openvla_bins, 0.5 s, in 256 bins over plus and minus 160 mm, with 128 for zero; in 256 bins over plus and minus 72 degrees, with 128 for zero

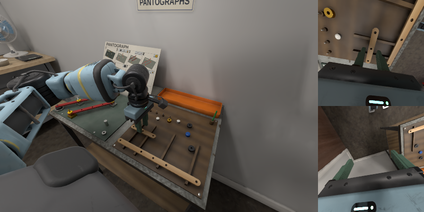R 301 141 120, 0 78 63, -83 -36 44, 110. L -67 82 475, 0 78 62, -49 54 -69, 31. Base. Head 34 39. Camera 413, 0 -78 -63

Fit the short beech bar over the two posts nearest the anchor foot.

128 128 128 128 128 128 255 128 141 139 128 127 127 73 128 128 128 128 128
